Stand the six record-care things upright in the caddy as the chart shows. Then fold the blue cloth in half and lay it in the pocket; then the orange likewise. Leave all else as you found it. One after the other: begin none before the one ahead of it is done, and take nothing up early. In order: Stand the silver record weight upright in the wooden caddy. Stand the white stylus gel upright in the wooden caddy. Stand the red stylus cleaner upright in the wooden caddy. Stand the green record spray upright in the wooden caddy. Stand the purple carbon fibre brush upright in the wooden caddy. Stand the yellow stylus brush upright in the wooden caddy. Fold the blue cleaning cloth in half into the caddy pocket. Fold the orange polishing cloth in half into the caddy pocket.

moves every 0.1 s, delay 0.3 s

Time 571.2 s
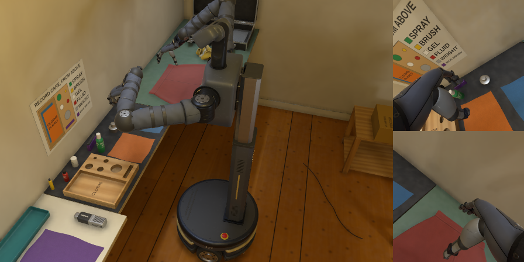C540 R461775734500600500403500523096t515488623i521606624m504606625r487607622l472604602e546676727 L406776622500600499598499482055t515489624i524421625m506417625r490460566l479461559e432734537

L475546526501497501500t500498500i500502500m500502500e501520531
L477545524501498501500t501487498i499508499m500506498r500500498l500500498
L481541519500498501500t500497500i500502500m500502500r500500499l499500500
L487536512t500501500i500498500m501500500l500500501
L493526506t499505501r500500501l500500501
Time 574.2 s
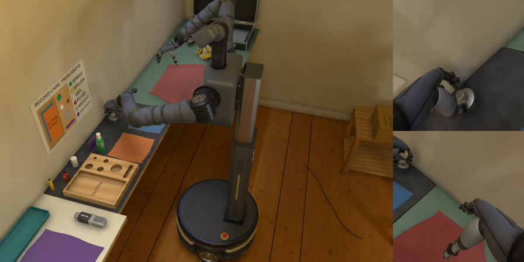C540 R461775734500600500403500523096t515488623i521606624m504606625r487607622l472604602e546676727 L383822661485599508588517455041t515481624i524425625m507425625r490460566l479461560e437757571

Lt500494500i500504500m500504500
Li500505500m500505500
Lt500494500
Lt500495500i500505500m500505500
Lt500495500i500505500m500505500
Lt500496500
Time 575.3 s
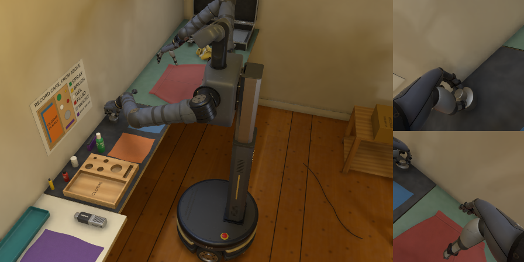C540 R461775734500600500403500523096t515488623i521606624m504606625r487607622l472604602e546676727 L383822661485599508588517455023t515474625i524436626m507436625r490460566l479461560e437757571

Lt503474491i498510496m499509495r500500497l501500497
L500498498t504468487i498514494m499514493
L502488490i498515495r500500497e494491486
L504478479t503471489i498516495m500514494r500500497l501500497e490485473
L508480462i497516494e490488458
L512487450r500500497e494492445
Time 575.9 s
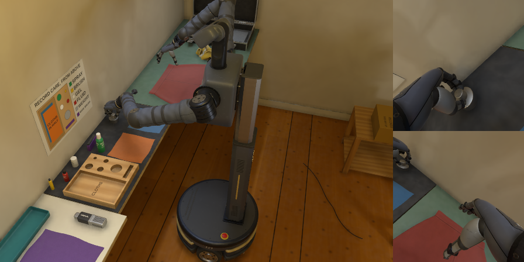C540 R461775734500600500403500523096t515488623i521606624m504606625r487607622l472604602e546676727 L384822660485599508588517455017t515470624i524437625m505438624r490460563l479461557e437756569

L513492443r500500497l500500498e499494441
L512493443e503492443
L513494444
L513493444499500499500r499499498l500499499
L513493443
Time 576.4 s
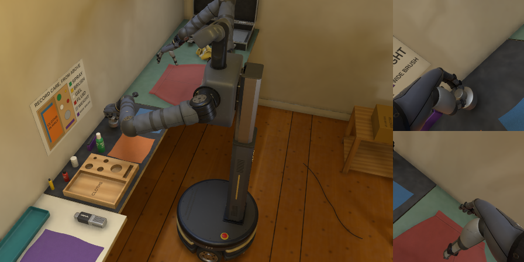C540 R461775734500600500403500523096t515488623i521606624m504606625r487607622l472604602e546676727 L389814636485598508588517455017t515470624i524438625m506439625r491460559l479461554e435751541

L513493443e519486447
L513493443r500499499l500499499
L513493443500500499500
L513494443
L513494444r500499499l500499499
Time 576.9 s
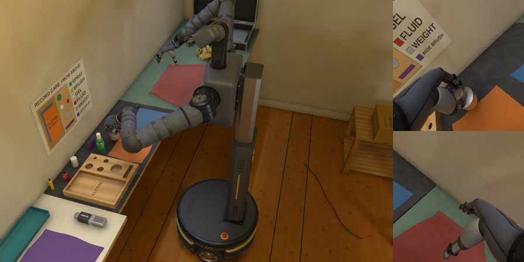C540 R461775734500600500403500523096t515488623i521606624m504606625r487607622l472604602e546676727 L396811606485599508588517455017t515470624i524438625m506439625r490460557l479460552e444746512

L513493444499500499500
L513494444
L512495446r499498499
L511499451
L509507464
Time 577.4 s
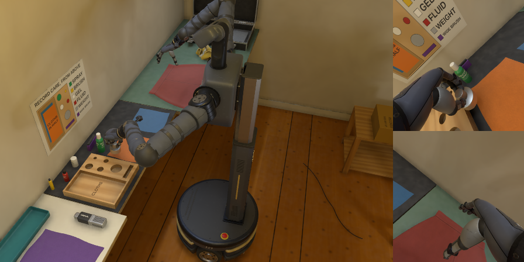C540 R461775734500600500403500523096t515488623i521606624m504606625r487607622l472604602e546676727 L404807575486599507588515455017t515470624i524438625m506439625r490458556l478458551e465739488

L505514479
L502511491
L500503498500500499500
hold
hold
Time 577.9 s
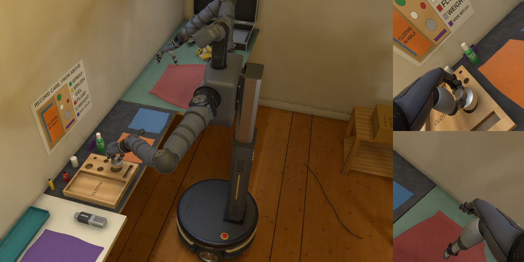C540 R461775734500600500403500523096t515488623i521606624m504606625r487607622l472604602e546676727 L408811556486599507588515455017t515470624i524438625m506439625r489457555l478458551e478735480

L497502498500500495500
L493505497501500491500
L494505498501500494500e492498504
L497504500e495497502
L498502500
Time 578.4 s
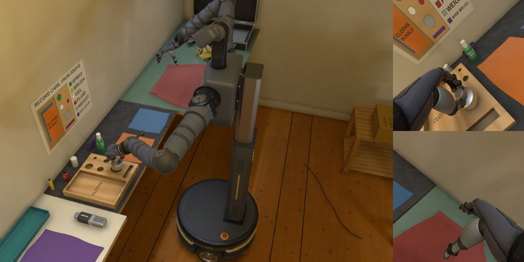C540 R461775734500600500403500523096t515488623i521606624m504606625r487607622l472604602e546676727 L408812555492599507589510455017t515470624i524438625m506439625r489457555l478458551e476735481

L498501499
L499501500500500502500
L501502500499500504500
L504503500499500506500
L504502501499500506500
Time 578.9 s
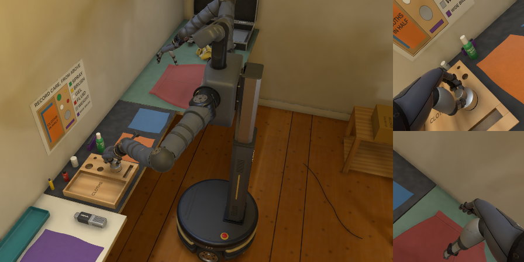C540 R461775734500600500403500523096t515488623i521606624m504606625r487607622l472604602e546676727 L406814555495600508589508455017t515470624i524438625m506439625r489457555l478458551e475735482

L503501501
hold
hold
hold
L501503500
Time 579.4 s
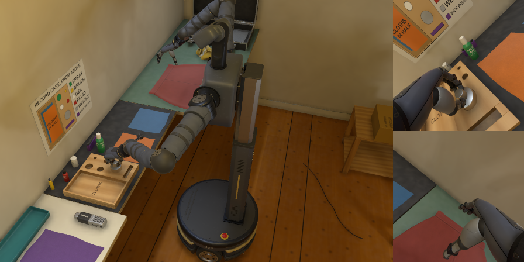C540 R461775734500600500403500523096t515488623i521606624m504606625r487607622l472604602e546676727 L407815555487599506588514455017t515470624i524438625m506439625r489457555l478458551e476736481

L501507500
L501509500
L500507500
L500504500
hold
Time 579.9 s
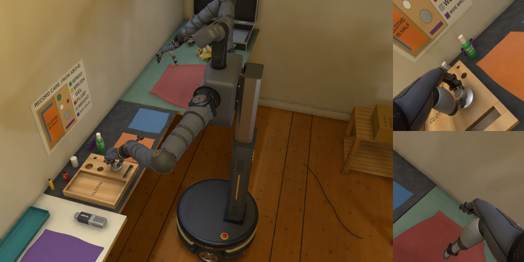C540 R461775734500600500403500523096t515488623i521606624m504606625r487607622l472604602e546676727 L407817555488599506588514455017t515470624i524438625m506439625r489457555l478458551e475737482

hold
Lt503477492i497512496m500510496
L500500500t501492498i499504499m500503499
Lt500501500i500499500m500499500
Lt500502500i500498500m500498500
Lt500503500i500497500m500497500
Lt500504500i500496500m500496500
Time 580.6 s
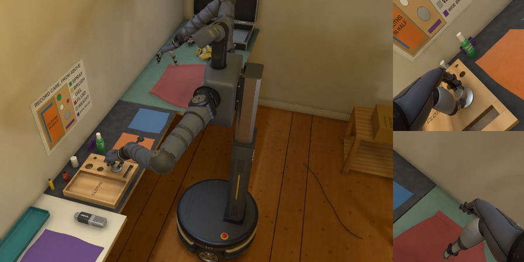C540 R461775734500600500403500523096t515488623i521606624m504606625r487607622l472604602e546676727 L407819555488599506588514455019t515471624i524438625m506438625r489457555l478458551e475738482

Lt500511500i500488500m500487500r500502504l500502504
Lt500511500i500488500m500487500l500501503
Lt500508500r500502507l501502506
hold
Lr500500502l500500503
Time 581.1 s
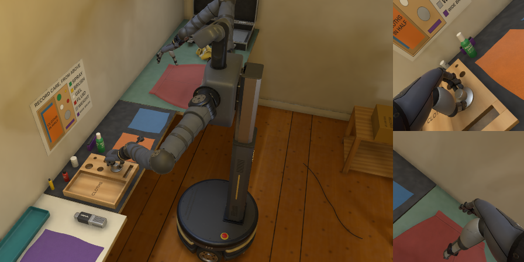C540 R461775734500600500403500523096t515488623i521606624m504606625r487607622l472604602e546676727 L407819555488599506588514455036t514479624i524428625m506429625r490458557l478459552e475738482

Lt501500500r500500502l500500502
Lr500500502
hold
Lr500500502l501500501
Ll501500501
L500497500
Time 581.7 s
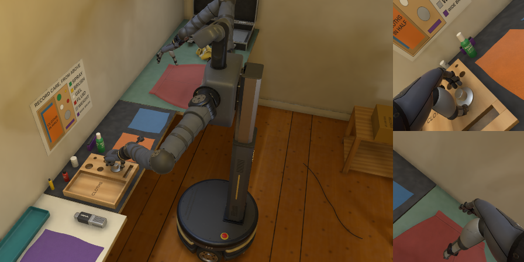C540 R461775734500600500403500523096t515488623i521606624m504606625r487607622l472604602e546676727 L407819555488599506588514455048t515484624i524422625m506422625r490459565l478461558e475738482

L496485501500498501500r500501501
L490475503500494501500
L480478506500486501500
L468486509500479502500
L462494511499477502500
L461497511499476503500e464510528
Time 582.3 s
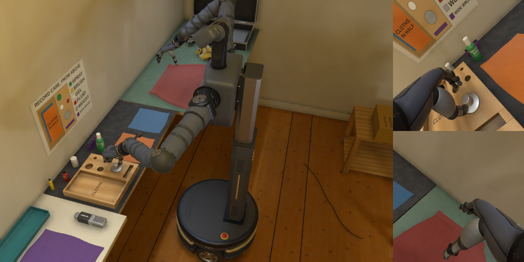C540 R461775734500600500403500523096t515488623i521606624m504606625r487607622l472604602e546676727 L402811556486599505592515465048t515484624i524422625m506422625r490460566l479461559e473737483

L462498510499476503500
L462497510499476503500
L462498510499476503500
L462498511499475503500
L462498511499475503500e470508545
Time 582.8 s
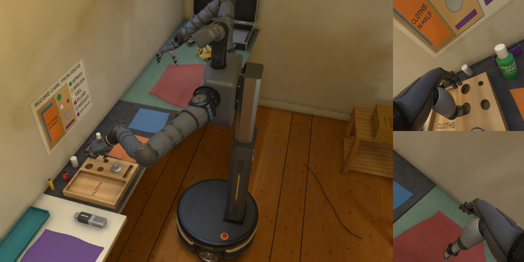C540 R461775734500600500403500523096t515488623i521606624m504606625r487607622l472604602e546676727 L381809561481598497598519507048t515484624i524422625m506422625r490460566l479461559e455743498

L461498511499476503500e472506549
L461498511499476503500e475508554
L463501510500477503500e479508556
L471510508499481502500
L479515506499487502500
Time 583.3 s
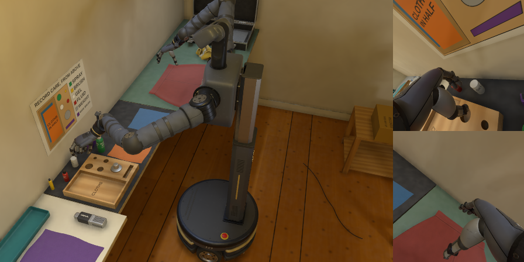C540 R461775734500600500403500523096t515488623i521606624m504606625r487607622l472604602e546676727 L360807566480597487583524550048t515484624i524422625m506422625r490460566l479461559e439747523

L490512503499493502500
L497504500
hold
hold
hold
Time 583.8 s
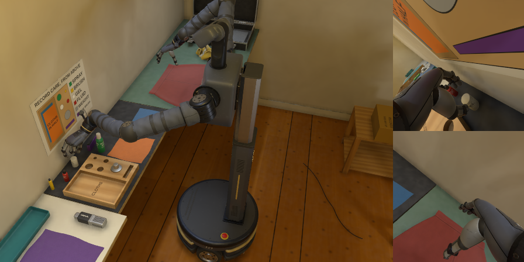C540 R461775734500600500403500523096t515488623i521606624m504606625r487607622l472604602e546676727 L351812569481596482570526566048t515484624i524422625m506422625r490460566l479461559e435751540

hold
L500511499
L500522498501500499500
L501524498
L500519499
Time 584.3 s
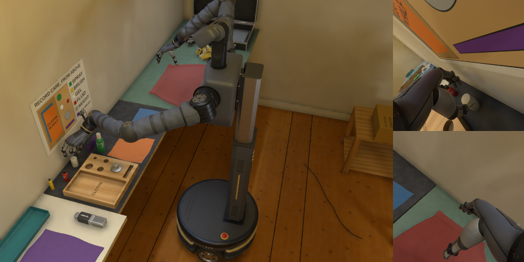C540 R461775734500600500403500523096t515488623i521606624m504606625r487607622l472604602e546676727 L351814569481596482570527566048t515484624i524422625m506422625r490460566l479461559e435752541

L500511500
L500503500
hold
hold
hold
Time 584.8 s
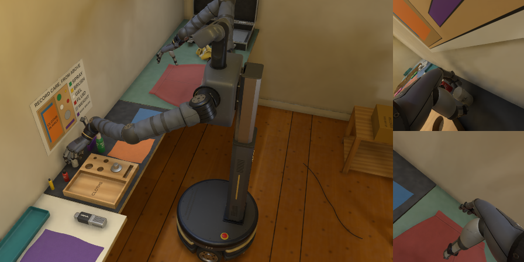C540 R461775734500600500403500523096t515488623i521606624m504606625r487607622l472604602e546676727 L351822568482597482571526566048t515484624i524422625m506422625r490460566l479461559e436756543

hold
L500500499
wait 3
Lt500495500i500505500m500505500
hold
Lt500495500i500505500
Lt500496500i499505500m500504500
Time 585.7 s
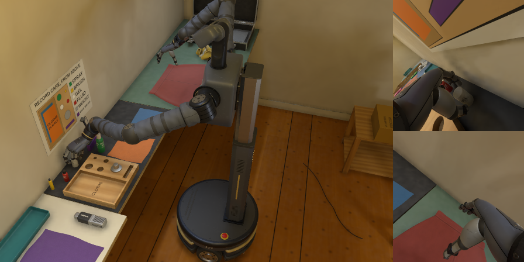C540 R461775734500600500403500523096t515488623i521606624m504606625r487607622l472604602e546676727 L351822568482597482571526566046t515484624i524423625m506423625r490460566l479461559e436756543

Lt500496500i500505500m500504500
Lt500496500i500505500m500504500
Lt500496500i500505500m500504500
Lt500496500i500505500m500504500
Lt500499500i499500500m500504500
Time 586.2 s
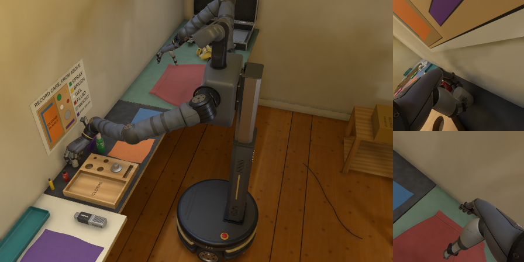C540 R461775734500600500403500523096t515488623i521606624m504606625r487607622l472604602e546676727 L351822568482597482571526566031t515477624i524432625m506430625r490460566l479461559e436756543

Lt500501500i500499500m500504500
Lt500496499i499503499m500501500
Lt501488497i499507498m500503498r500499498l500500499
Lt501486497i499508498m500503498r500500497l500500497
Lt501485497m500505498l501500497
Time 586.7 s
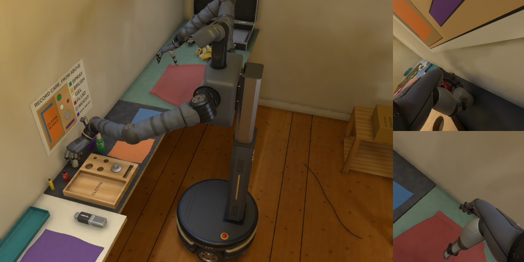C540 R461775734500600500403500523096t515488623i521606624m504606625r487607622l472604602e546676727 L351822568481597482571526566028t515476625i524433626m506434625r490460566l479461559e436756543

L501493500i499508498r500500497
L501481500t501485496m500506498r500500497l501499498
L505472498500501500500l500500498e498484483
L515469495500504500500i499509498r500500497l500500498e501481469
L528475490501507499500t501484496m499507498l500500498e507484456
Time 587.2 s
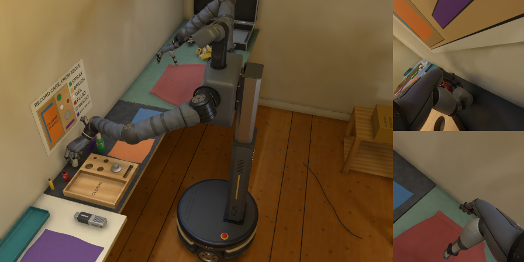C540 R461775734500600500403500523096t515488623i521606624m504606625r487607622l472604602e546676727 L351819568482597482571526566025t515474624i524434625m507434625r490460562l479460556e436755541

L540486486501510498500t502482495i499510498r500499497l500499498
L547493483501512498500t502480494i498511497m499508497r500499497l500499498
L549496483501513498500l500499498
L547498485501513498500r500499498e525491455
L545501486501512498500l500499499e525491461
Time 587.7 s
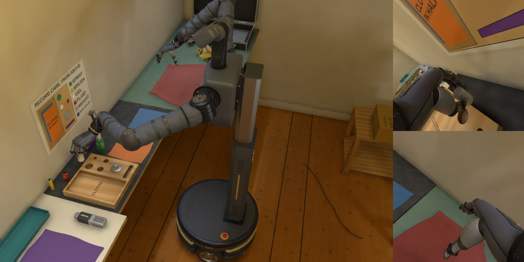C540 R461775734500600500403500523096t515488623i521606624m504606625r487607622l472604602e545675727 L367808563480597486580524555024t515473624i524434626m506434625r490459558l478459553e442748518

Re502502501 L536506489501509498500
L523513493501506498500r500498499
L510513497
L503507498500501499500
L501502500
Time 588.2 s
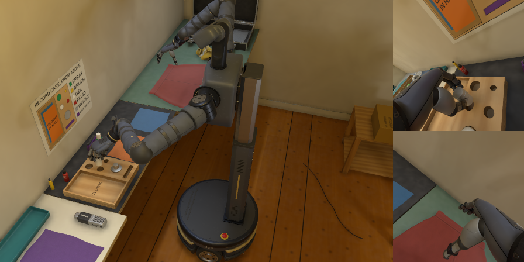C540 R461775734500600500403500523096t515488623i521606624m504606625r487607622l472604602e546676727 L388810556480598492589521539024t515473624i523434626m506435624r490458556l478458551e453745500

hold
hold
hold
L497501497504500498500
L495501493508500495500
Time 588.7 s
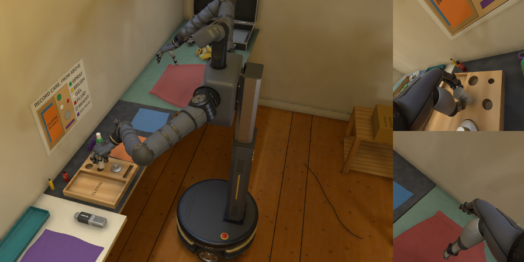C540 R461775734500600500403500523096t515488623i521606624m504606625r487607622l472604602e546676727 L389812556481598492590521539024t515473624i523434626m506435624r490457556l478458551e454746500

L495501491509500494500
L495501492508500495500
L497503495505500497500
L498504498
L499503498
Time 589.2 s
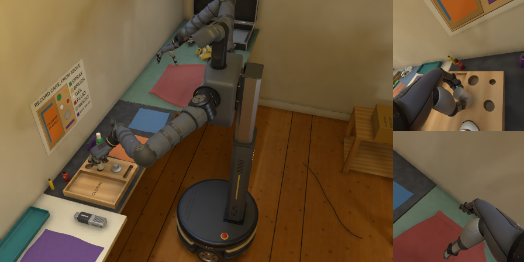C540 R461775734500600500403500523096t515488623i521606624m504606625r487607622l472604602e546676727 L387813553489599504591509540024t515473624i523434626m506435624r490457556l478458551e457744496

L499501497
L500502499497500502500
L502503502494500504500
L503504505492500504500
L503503505493500504500
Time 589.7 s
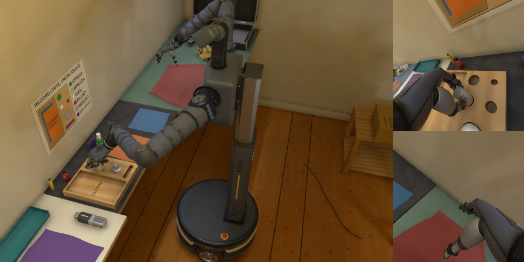C540 R461775734500600500403500523096t515488623i521606624m504606625r487607622l472604602e546676727 L386814552489599503591509540024t515473624i523434626m506435624r490457556l478458551e457745496

L502502503496500503500
hold
hold
L500503500
L500507501
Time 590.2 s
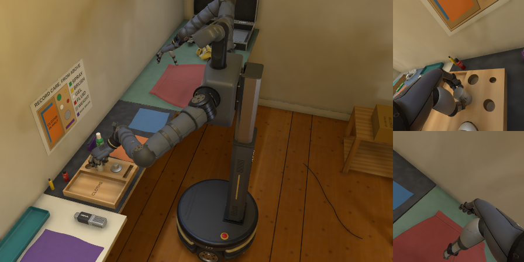C540 R461775734500600500403500523096t515488623i521606624m504606625r487607622l472604602e546676727 L387815554483598494590518539024t515473624i523434626m506435624r490457556l478458551e455747499

L500509501
L500509500
hold
L500501500
Li499512496m500507498
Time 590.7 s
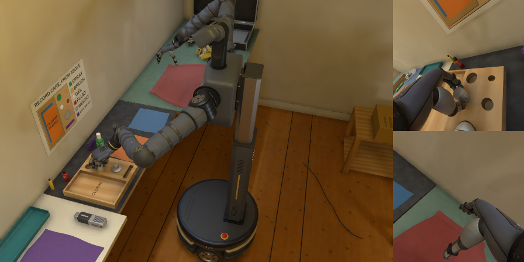C540 R461775734500600500403500523096t515488623i521606624m504606625r487607622l472604602e546676727 L387819554483598494590518539024t515473624i523434626m506435624r490457556l478458551e455748499

hold
Lt501485496i499509497m500505498
Lt500495499i499503499m500502499
Lt500501500i499499500m500499500
Lt500502500i499498500m500498500
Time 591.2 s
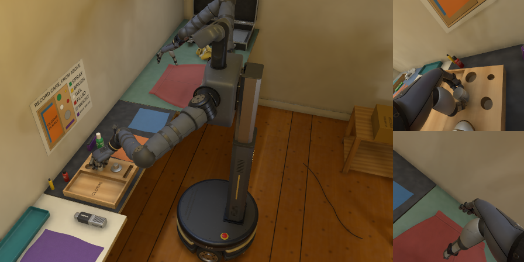C540 R461775734500600500403500523096t515488623i521606624m504606625r487607622l472604602e546676727 L387819554483598494590518539024t515474624i524435625m506435625r490457556l478458551e455749499

Lt500503500i500496500m500497500
Lt500504500i500495500m500496500
Lt501507500i500492500m500492500r500502504l501502502
Lt501505500r500501504l500501503
Li500496500r500502507l501502506
